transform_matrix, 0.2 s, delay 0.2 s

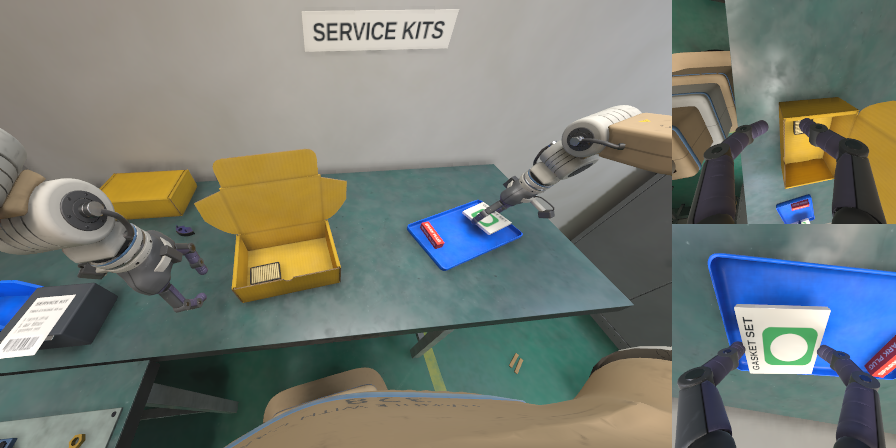R 442 -572 850, 25 6 -97, -21 98 0, 84, tips 0 -53 146, 0 47 147. L 354 178 946, 17 -14 -98, 98 1 17, 36, tips 0 26 146, 0 -26 146. Base. Head -14 48. Camera 101 -22 1333, 65 -16 -75, -24 -97 0
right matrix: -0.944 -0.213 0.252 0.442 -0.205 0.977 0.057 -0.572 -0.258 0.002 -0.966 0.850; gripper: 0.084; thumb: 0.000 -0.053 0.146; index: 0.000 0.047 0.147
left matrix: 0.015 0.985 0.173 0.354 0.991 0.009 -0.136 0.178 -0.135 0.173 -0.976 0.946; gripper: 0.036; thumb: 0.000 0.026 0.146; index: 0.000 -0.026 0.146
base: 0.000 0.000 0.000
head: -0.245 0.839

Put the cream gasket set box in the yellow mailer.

right matrix: -0.945 -0.212 0.249 0.441 -0.204 0.977 0.057 -0.572 -0.255 0.003 -0.967 0.867; gripper: 0.069; thumb: 0.000 -0.043 0.147; index: 0.000 0.031 0.146
left matrix: 0.015 0.985 0.173 0.354 0.991 0.009 -0.136 0.179 -0.135 0.173 -0.976 0.945; index: 0.000 -0.027 0.146
head: -0.243 0.839
